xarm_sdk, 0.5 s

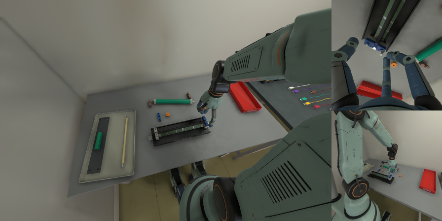R 310 -83 100, 0 1 -100, 100 -1 0, 45, tips 0 -76 146, 7 4 146, -7 4 146. Base. Head -14 56. Camera 51 193 591, 54 -14 -83, -24 -97 0
arm.set_servo_cartesian([310.0, -82.6, 99.8, -179.9, -0.6, 89.5])
arm.set_gripper_position(270)
arm.move_thumb(0.0, -75.6, 146.5)
arm.move_index(7.1, 4.1, 145.6)
arm.move_middle(-7.1, 3.7, 146.3)
base.move(0.0, 0.0, 0.0)
head.move(-14.1, 56.0)

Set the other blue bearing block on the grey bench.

arm.set_servo_cartesian([305.7, -82.8, 73.3, -179.9, -0.4, 89.5])
arm.set_gripper_position(260)
arm.move_thumb(0.0, -74.7, 146.4)
arm.move_index(5.7, 4.0, 145.0)
arm.move_middle(-5.4, 3.0, 145.2)
base.move(-0.2, 0.1, 0.0)
